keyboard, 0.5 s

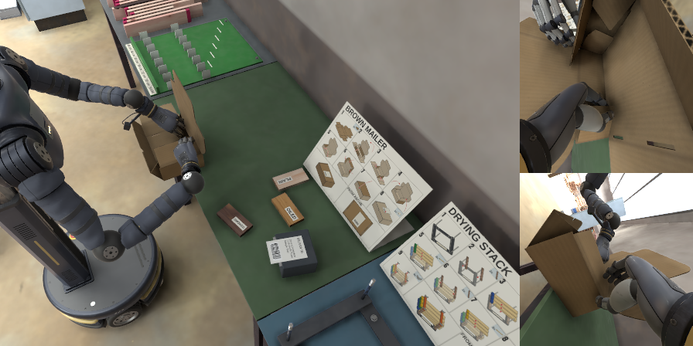R -257 1042 904, 17 67 72, -61 -51 61, 38, tips 15 21 124, 20 76 126, 4 73 126, -12 73 121, -28 75 110. L -336 1113 1079, 35 86 36, -76 4 65, 0, tips 21 -46 121, 20 -57 126, 8 -51 124, -12 -46 119, -23 -48 107. Base. Camera 1933, 0 79 61, 100 0 0

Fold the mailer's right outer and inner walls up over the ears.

R> index 2 -4 0 L> d3 r29 s8 e6 l3 thumb -1 37 21 index 0 -30 13 middle 4 -14 7 ring 0 -5 0 little 3 -2 -2
